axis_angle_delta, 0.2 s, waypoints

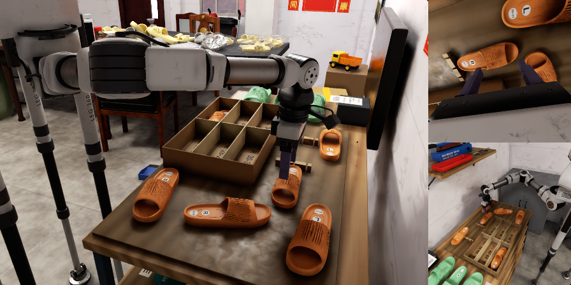R 763 196 103, 1 -1 -100, 15 -99 1, 76. Base. Camera 960 -475 513, -46 76 -46, 86 51 0

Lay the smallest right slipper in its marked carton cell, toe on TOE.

position: 0.0 0.8 -1.2; rotation: -0.06 -0.37 0.93 0.2
